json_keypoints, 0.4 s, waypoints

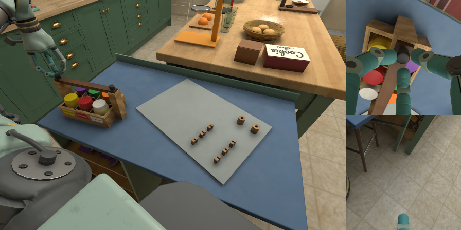R 289 -434 199, 64 52 -57, 54 -83 -15, 142, tips 0 -82 147, 71 41 147, -71 41 147. L 261 748 174, 0 -1 -100, 33 94 -1, 20, tips 0 19 147, 15 -9 146, -15 -8 146. Base. Head 38 46. Camera 87 52 523, 55 42 -72, 61 -79 0
{"right": {"points": [212.7, -496.2, 267.3, 245.7, -366.7, 211.4, 333.3, -501.0, 187.2], "thumb": [0.0, -81.8, 146.7], "index": [70.7, 40.8, 146.7], "middle": [-70.7, 40.8, 146.7]}, "left": {"points": [261.0, 748.9, 293.6, 267.8, 766.6, 173.5, 254.6, 729.3, 173.8], "thumb": [0.0, 18.7, 146.9], "index": [15.3, -8.8, 146.2], "middle": [-14.6, -8.4, 146.3]}, "base": [0.0, 0.0, 0.000], "head": [0.659, 0.803]}

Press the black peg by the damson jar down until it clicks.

{"right": {"points": [211.8, -497.7, 266.4, 244.9, -368.1, 210.9, 332.5, -502.3, 186.4], "middle": [-70.7, 40.8, 146.8]}, "left": {"points": [260.5, 747.4, 287.4, 267.7, 767.4, 167.2, 252.7, 725.1, 167.7], "thumb": [0.0, 20.1, 147.0], "index": [18.0, -10.6, 146.6], "middle": [-17.4, -10.2, 146.8]}, "base": [-0.2, 0.4, 0.000]}
